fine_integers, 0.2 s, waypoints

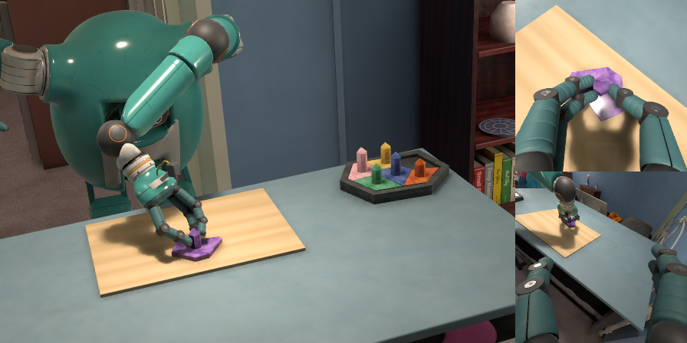R 347 -364 226, 84 44 -31, 53 -79 31, 126, tips 0 -75 146, 12 74 147, -12 74 147. L 658 3 42, 51 42 -75, 63 -78 -1, 14, tips 0 17 145, 12 -16 146, -12 -12 146. Base. Camera 2001 -224 799, -87 24 -43, 30 95 -9
34691,-36445,22582,-22711,-9708,-17911,12610,0,-7489,14558,1152,7366,14673,-1152,7366,14673,65826,273,4185,-25779,-9070,-9697,1361,0,1678,14504,1151,-1629,14616,-1152,-1156,14629,0,0,0

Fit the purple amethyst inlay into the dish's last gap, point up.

34699,-36444,22582,-22713,-9708,-17911,12610,0,-7487,14560,1152,7360,14675,-1151,7360,14675,65803,370,4286,-25785,-9071,-9709,0,0,1082,14268,1152,-1226,14446,-1152,-796,14474,2,4,0
